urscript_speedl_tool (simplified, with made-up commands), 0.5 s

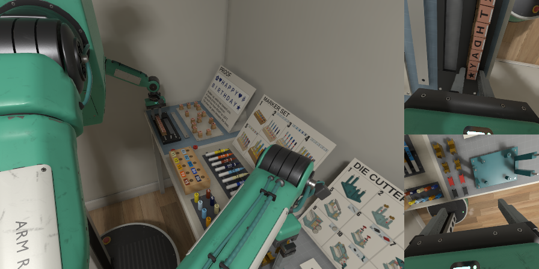R 136 473 264, 0 100 0, 34 0 -94, 110. L -262 712 1146, -1 100 -1, -92 -1 -38, 27. Base. Camera 740, 1 59 81, 100 -1 0

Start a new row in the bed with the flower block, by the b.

right: speedl(in_tool([0.000, -0.001, 0.000, 0.00, 0.00, 0.00]), a=5)
right: rq_move(0)
left: speedl(in_tool([-0.001, 0.000, -0.045, 0.00, 0.00, 0.00]), a=5)
left: rq_move(188)
set_base([0.000, 0.000, 0.000])
